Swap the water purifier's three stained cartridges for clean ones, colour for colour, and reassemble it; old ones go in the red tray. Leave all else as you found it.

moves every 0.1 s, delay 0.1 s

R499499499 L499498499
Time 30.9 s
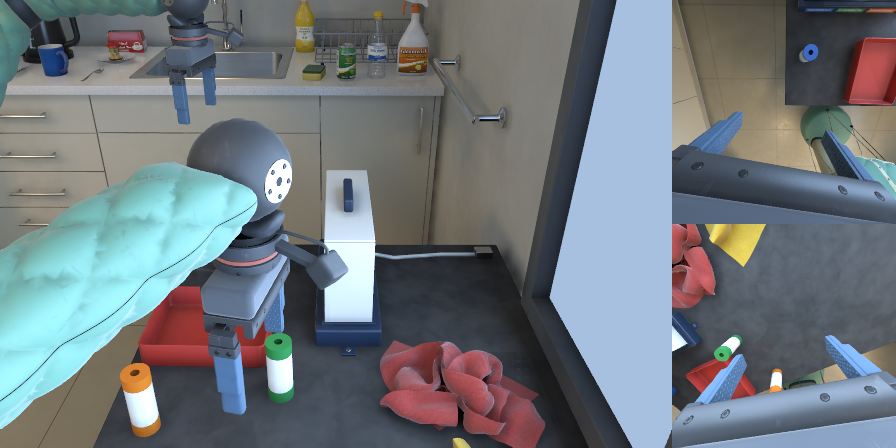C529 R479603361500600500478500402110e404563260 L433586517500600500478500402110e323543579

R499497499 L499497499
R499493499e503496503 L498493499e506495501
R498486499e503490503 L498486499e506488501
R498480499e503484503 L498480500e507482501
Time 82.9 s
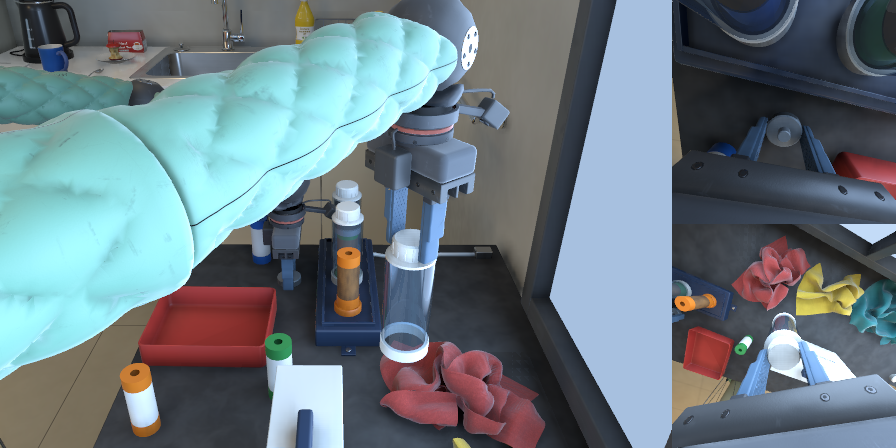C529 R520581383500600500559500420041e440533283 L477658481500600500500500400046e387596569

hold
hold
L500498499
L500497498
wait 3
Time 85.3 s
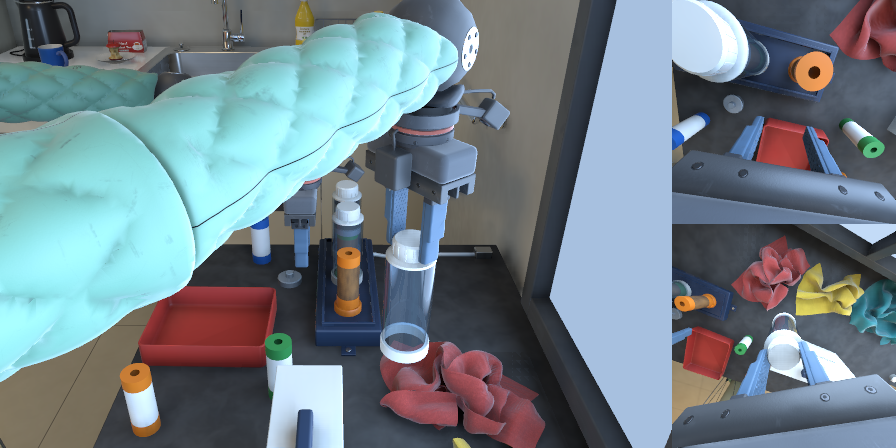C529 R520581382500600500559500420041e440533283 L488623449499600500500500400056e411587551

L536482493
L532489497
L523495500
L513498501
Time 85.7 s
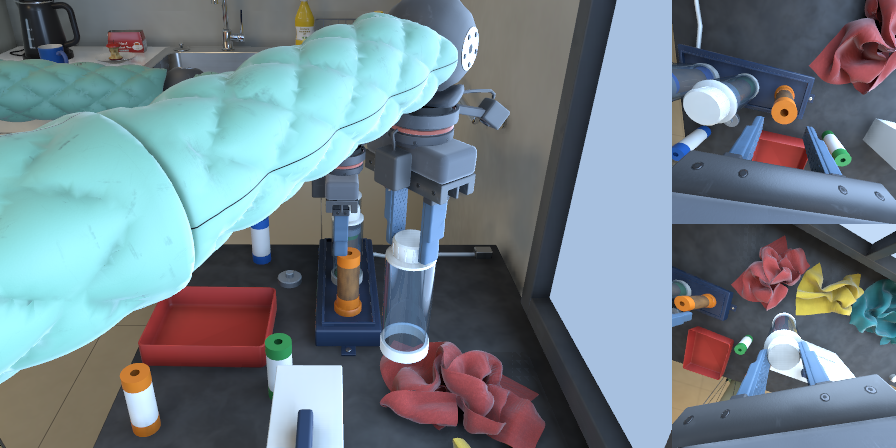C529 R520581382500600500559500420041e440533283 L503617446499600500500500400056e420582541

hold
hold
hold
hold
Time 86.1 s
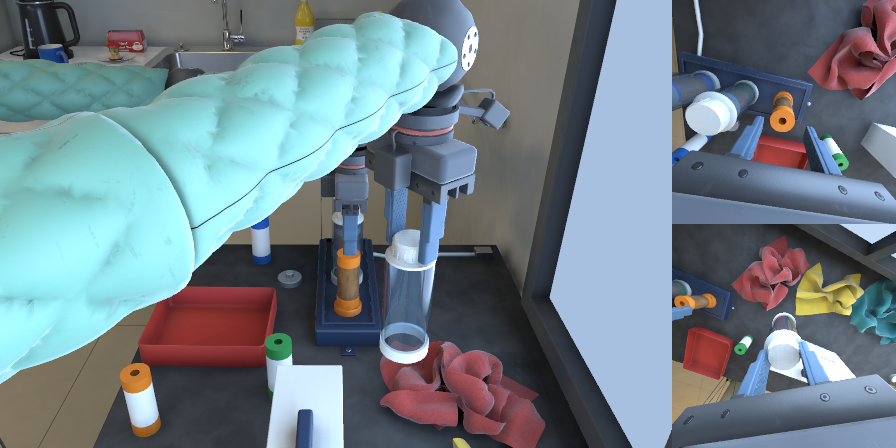C529 R520581382500600500559500420041e440533283 L505617446499600500500500400056e421581539

hold
hold
L499499501
L499499502
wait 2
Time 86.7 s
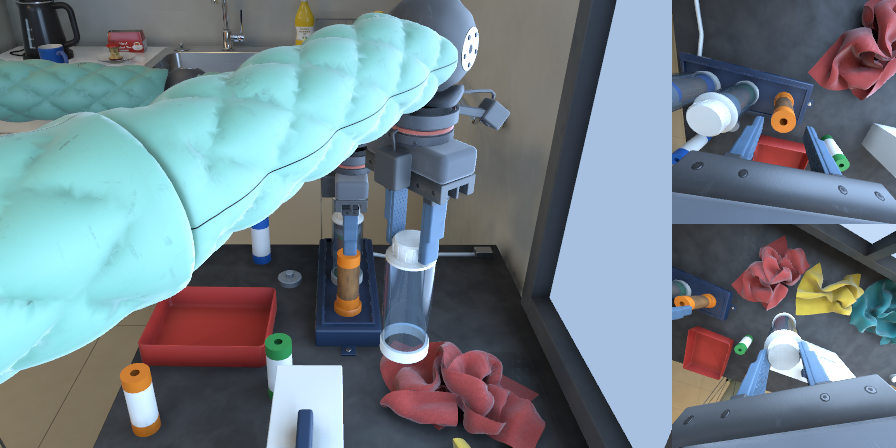C529 R520581382500600500559500420041e440533283 L505617447499600500500500400056e421582539

hold
L498504500
L498510500
L498518500
L499523500500500499500
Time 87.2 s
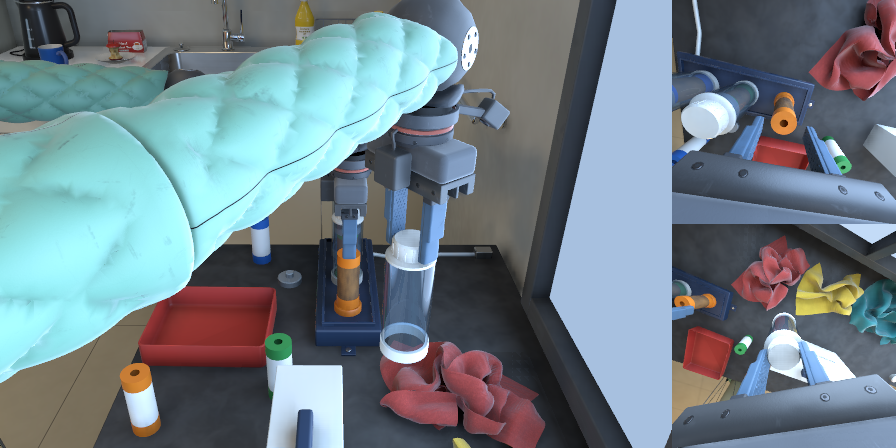C529 R520581382500600500559500420041e440533283 L505619447499600500500500400056e420583539

L499521500
L499513500
L498505500
L498501500
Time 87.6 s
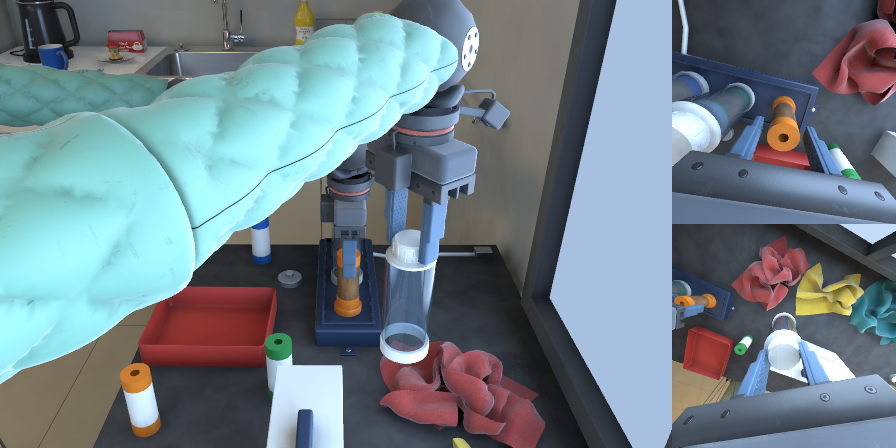C529 R520581382500600500559500420041e440533283 L505628447500600500500500400056e419587539

hold
L499498500500500500477
hold
hold
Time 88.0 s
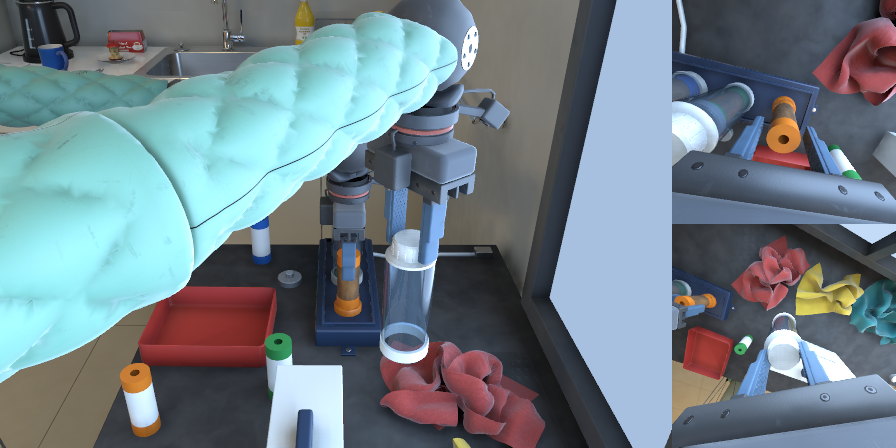C529 R520581382500600500559500420041e440533283 L505629447500600500500500400045e419588540

hold
L499498500
L499493500500500500492e504498495
L498486500e504495496
L493480500e503493498
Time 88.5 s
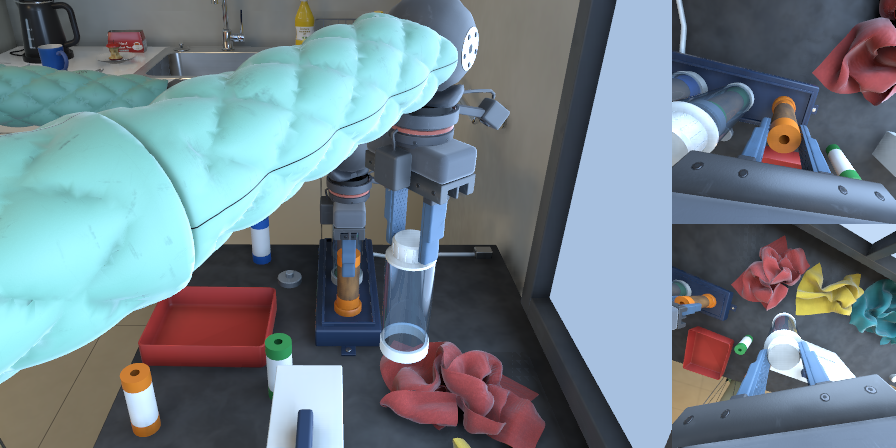C529 R520581382500600500559500420041e440533283 L505628447500600500500500400038e419587540

L487478500
L476483500
L465492500
L456498499
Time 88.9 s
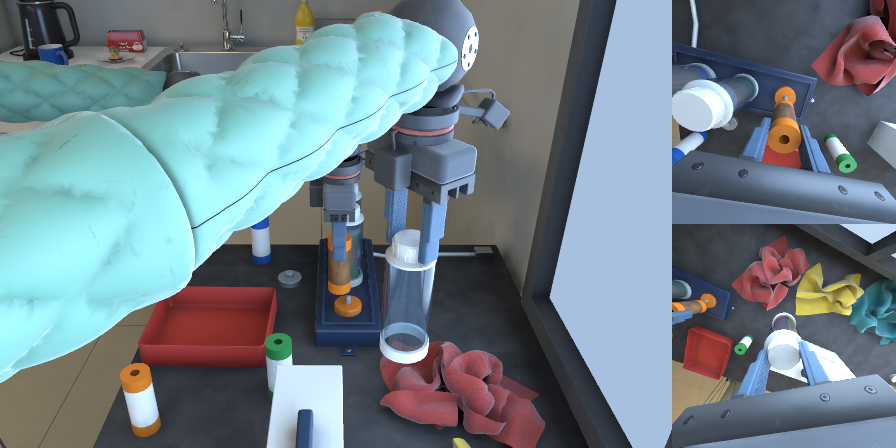C529 R520581382500600500559500420041e440533283 L499620447500600500500500400038e418584543

L451501499e486508515
L446503499e484507517
L445503499e483507517
L447502498e484508515
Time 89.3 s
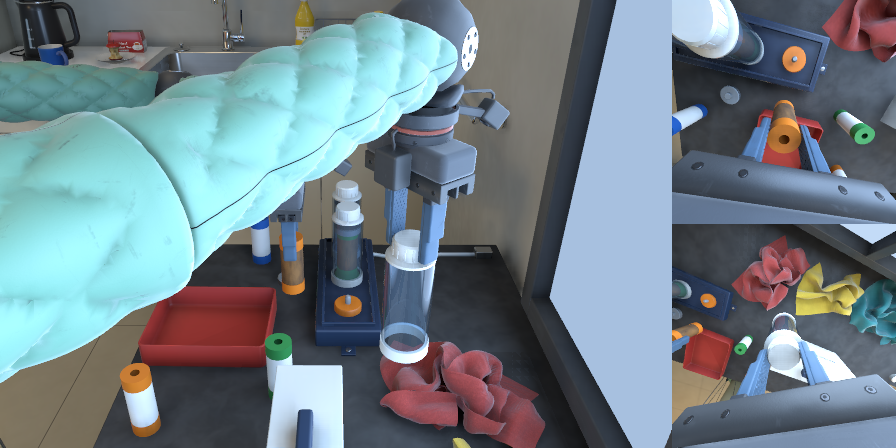C529 R520581382500600500559500420041e440533283 L478621447501600500500500400038e410586551

L447503498e485508513
L447504498e485508513
L449503498e486506512
L451503498
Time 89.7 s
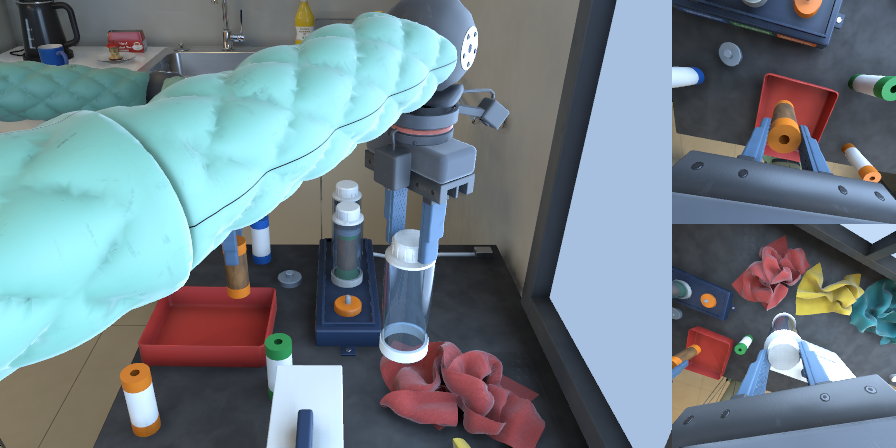C529 R520581382500600500559500419041e440533283 L456623446501600500500500400038e403588559

L456503498
L469502499
L481501499
L491500499
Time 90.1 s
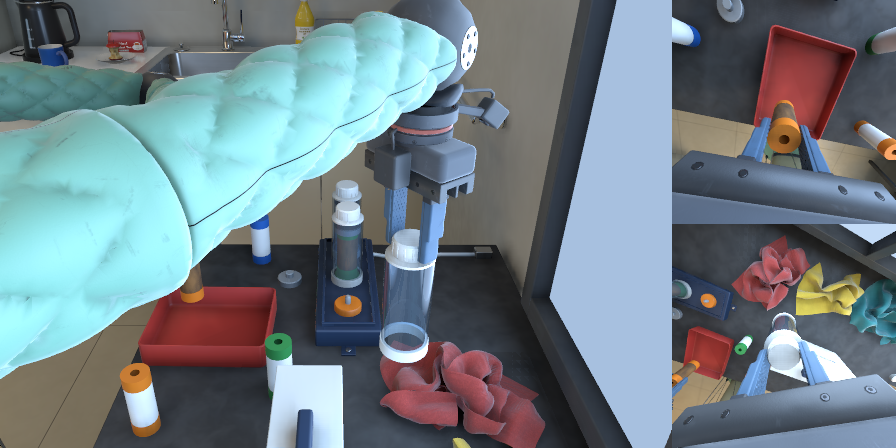C529 R519581382500600500559500420041e440533283 L438624446501600500500500400038e397590563

hold
hold
hold
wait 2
L499498499
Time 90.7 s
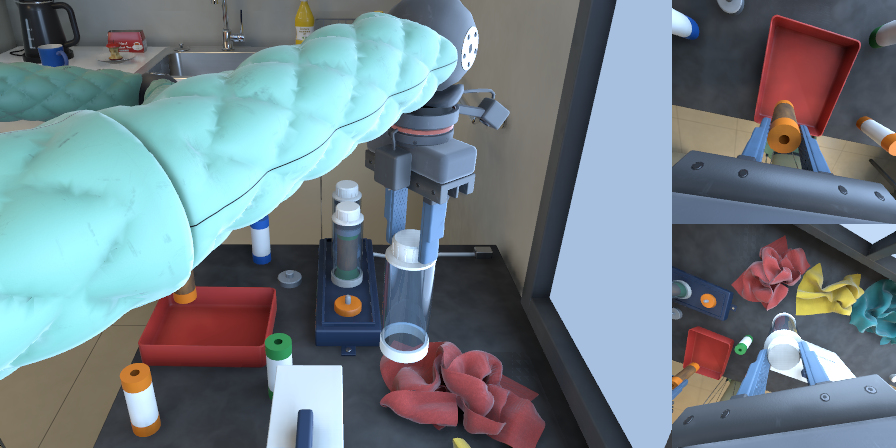C529 R520581382500600500559500420041e440533283 L436625446500600500500500400038e397590563

hold
L499498499
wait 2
L497502500
L496508502
L496515502
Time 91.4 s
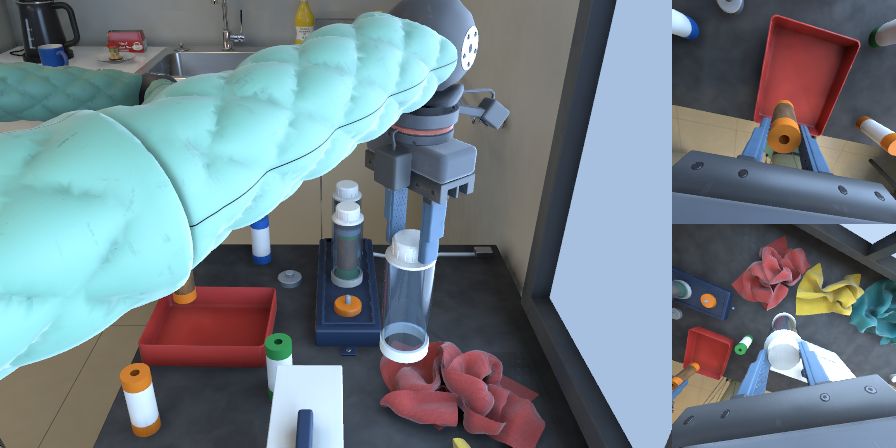C529 R520581382500600500559500420041e440533283 L436625446500600500500500400038e397591563

L497521501
L498523501
L499522500
L499517499
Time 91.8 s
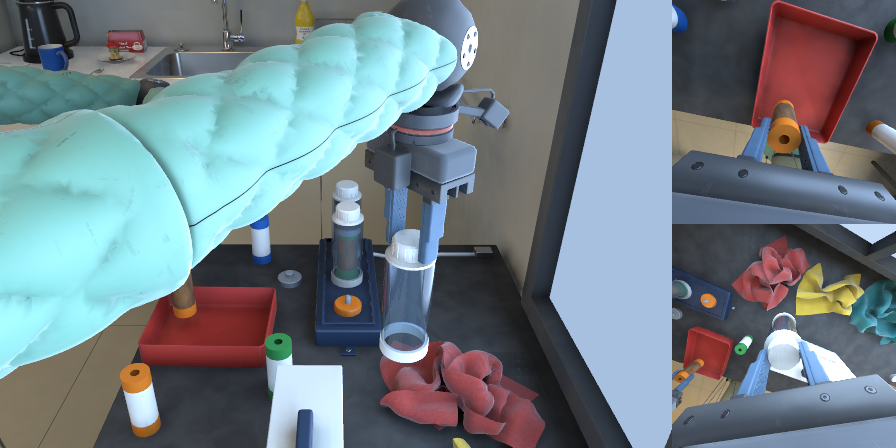C529 R520581382500600500559500420041e440533283 L435634447500600500500500400038e394595564

L499511499
L499504500
hold
hold
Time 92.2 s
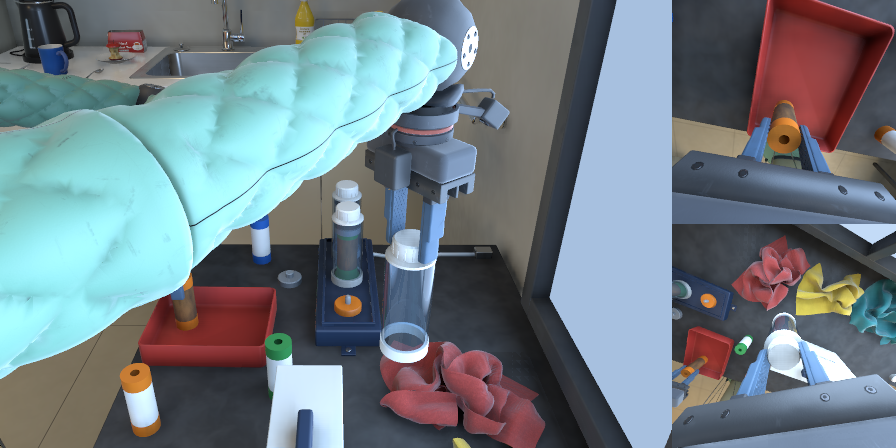C529 R520581382500600500559500420041e440533283 L435640446500600500500500400038e393598564

hold
L499500499500500500514
hold
hold
hold
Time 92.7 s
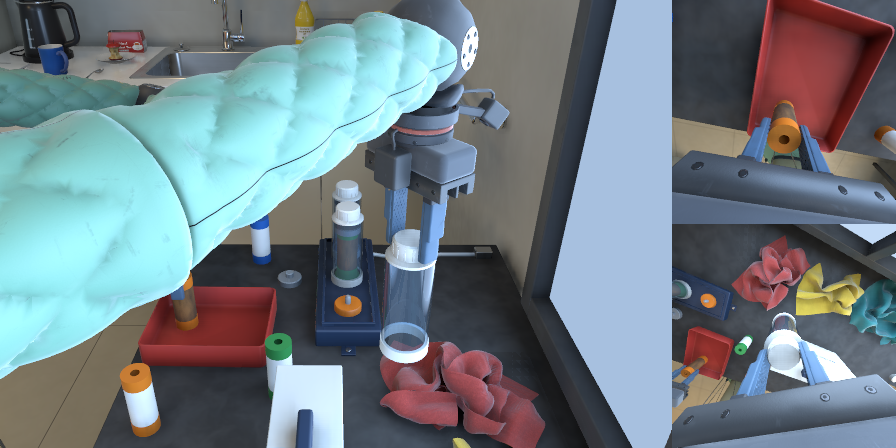C529 R520581382500600500559500420041e440533283 L435640446500600500500500400046e393598564

hold
hold
L499495500
L499489500
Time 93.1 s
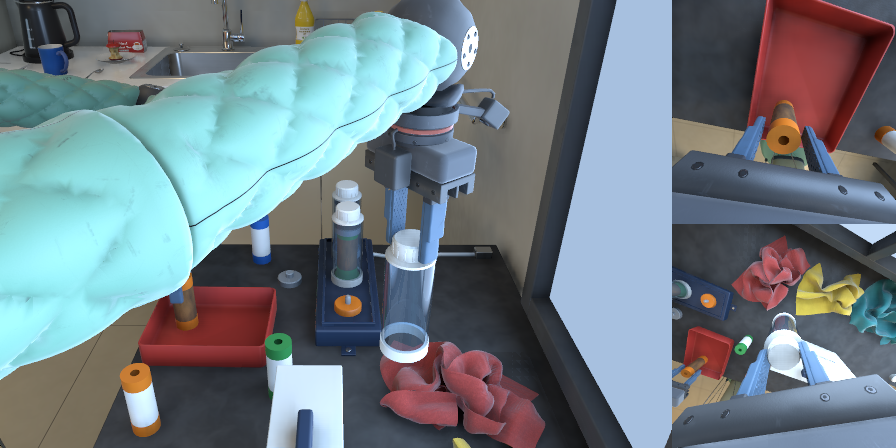C529 R520581382500600500559500420041e440533283 L435640446500600500500500400052e393598564

L499481499
L499473496
L499474489e515490491
L499481480
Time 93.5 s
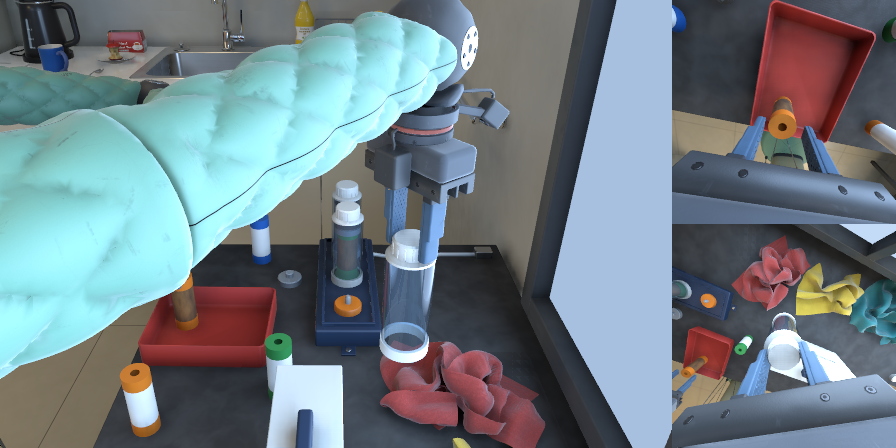C529 R520581382500600500559500420041e440533283 L435631445500600500500500400052e395595564

L499489468
L499495456
L499498448e540498458
L498499445e542486456
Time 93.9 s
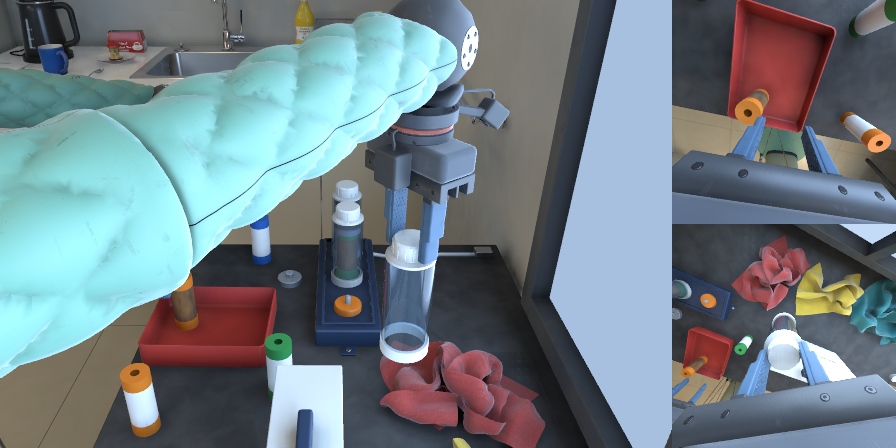C529 R520581382500600500559500419041e440533283 L435628430500600500500500400052e406595553

L498498446500500500503e537493454
L498499447e531505452
L497499448
L498499452e524503455
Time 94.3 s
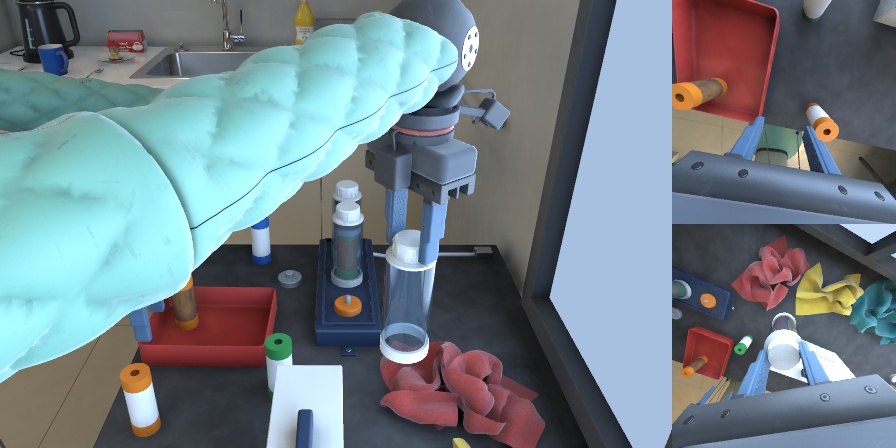C529 R520581382500600500559500420041e440533283 L434628406500600500500500400055e423592532

L499498462e520488468
L499498476e514482480
L499498488e507490490
L498499496
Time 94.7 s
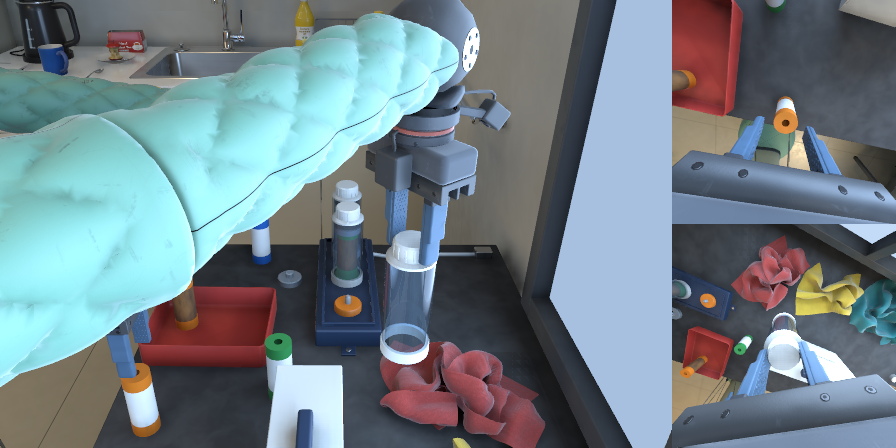C529 R520581382500600500559500420041e440533283 L434628391500600501500501400055e432587516

hold
hold
hold
hold
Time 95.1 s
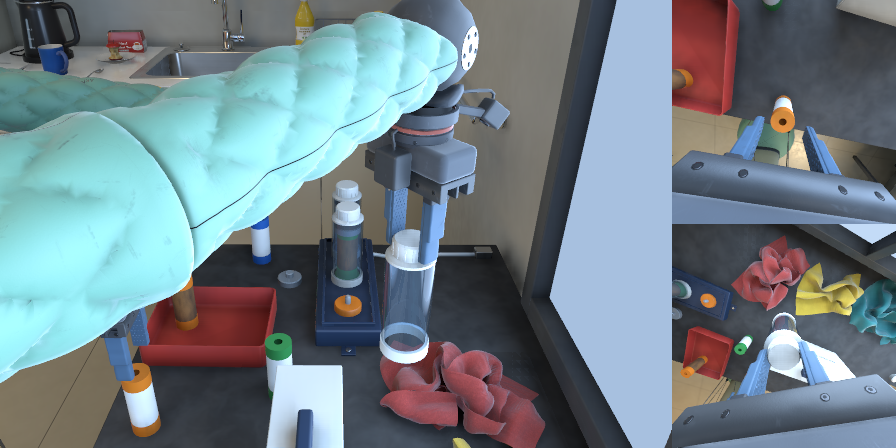C529 R520581382500600500559500420041e440533283 L434628391500600500500500400055e433587515

hold
L499498502
hold
L499499502
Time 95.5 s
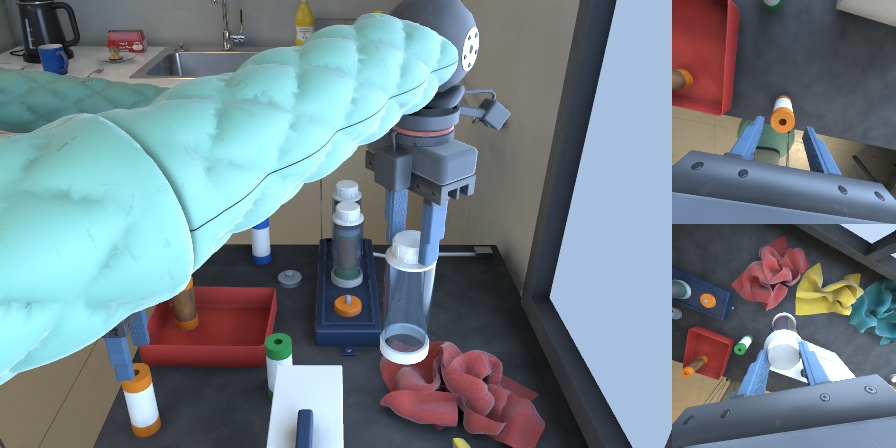C529 R520581382500600500559500419041e440533283 L434628391500600500500500400055e433587515

hold
hold
L497504500
L496511500
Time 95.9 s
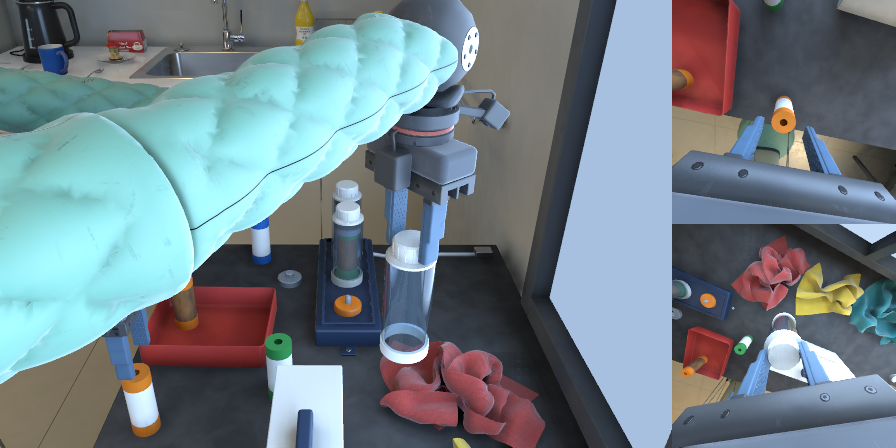C529 R520581382500600500559500420041e440533283 L434628391500600500500500400055e432587515

L497520501
L498525501
L498522501
L499514501
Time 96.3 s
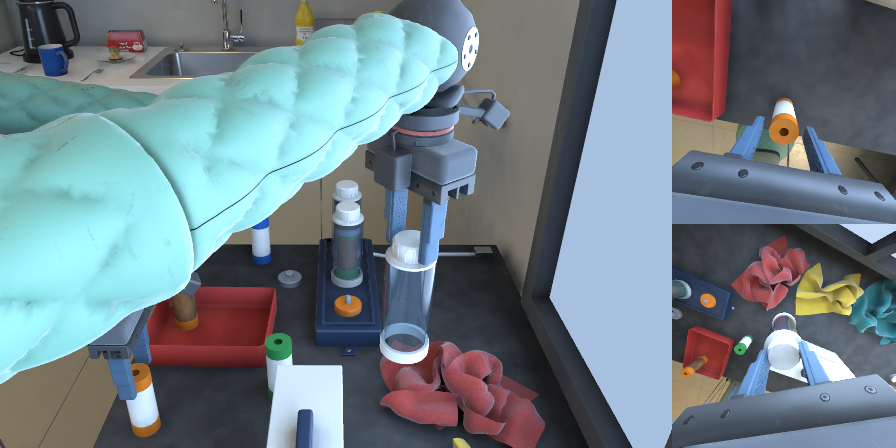C529 R520581382500600500559500420041e440533283 L433637391500600500500500400055e431592516

L499507500
L499501500
hold
L499498501500500499478
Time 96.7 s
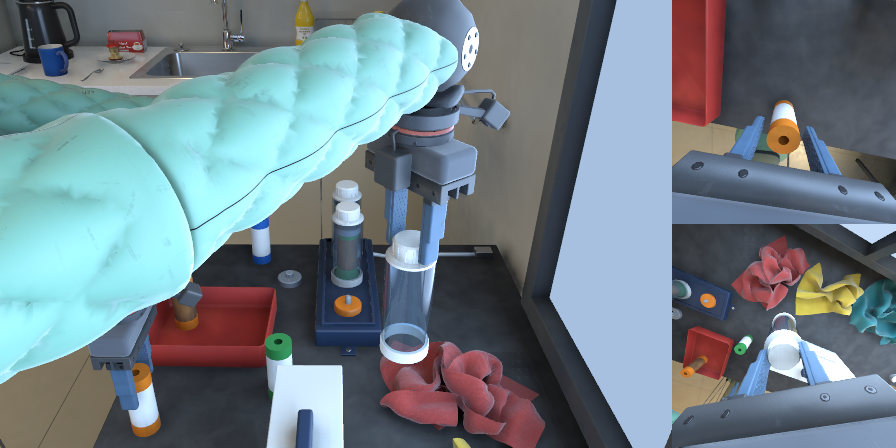C529 R520581382500600500559500420041e440533283 L433641391500600500500500400055e430594516

hold
hold
hold
hold
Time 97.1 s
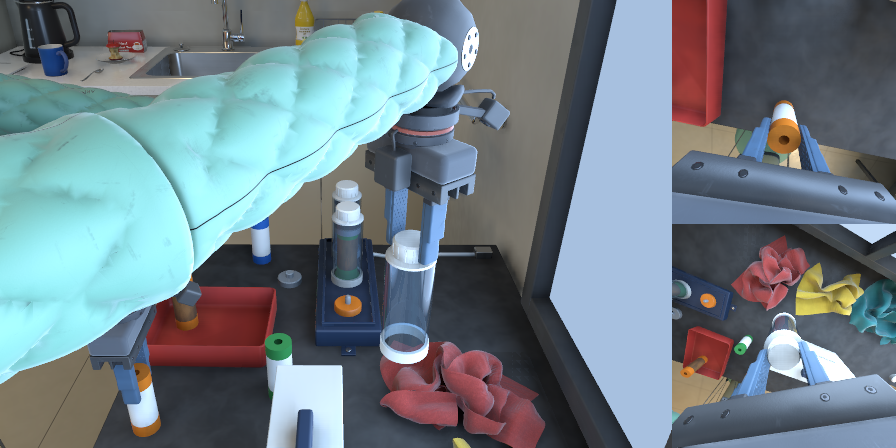C529 R520581382500600500559500420041e440533283 L433640391500600500500500400037e430594516

hold
L499498501500500500493
L499492501
L501485502500500500504
L508479508
L517476515
